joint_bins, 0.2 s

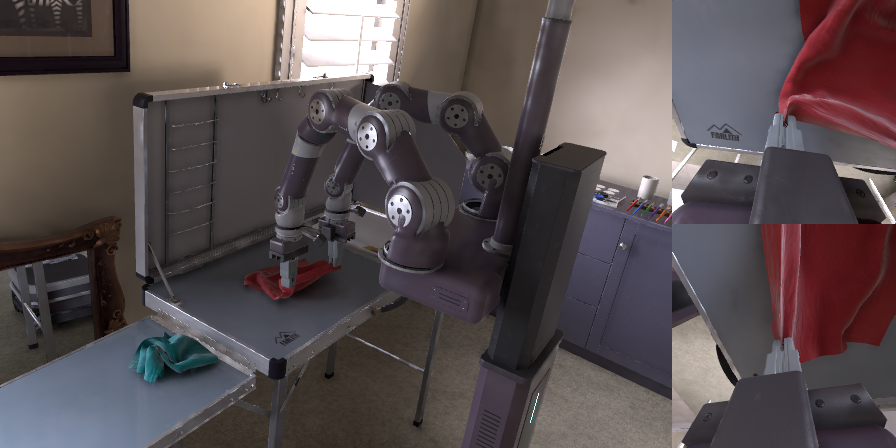R joints -14 40 37 84 1 24 -75, 421 -100 861, -8 -1 -100, 100 -4 -8, 3. L joints -14 46 28 86 2 25 11, 433 90 862, -8 0 -100, -3 -100 0, 4. Torso joints 782. Base. Camera -389 1166 1580, 51 -78 -37, -81 -58 11

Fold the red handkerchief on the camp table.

127 127 134 134 135 122 123 12 126 127 135 135 135 121 123 16 128 128 128 128
